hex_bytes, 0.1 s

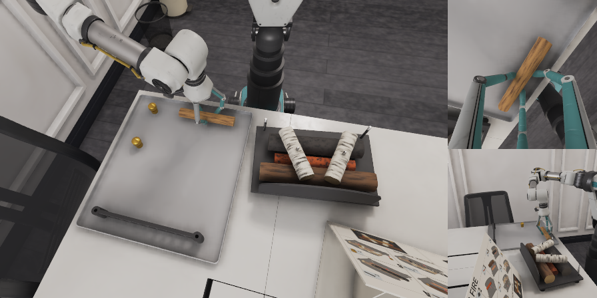R -101 668 474, 3 99 11, 24 -12 96, 43, tips 0 -22 202, 26 16 200, -27 16 200. Base. Camera 694, -6 89 46, 100 7 0

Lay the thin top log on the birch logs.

7D580F71B800800800D64800800800800800800800800800800800800
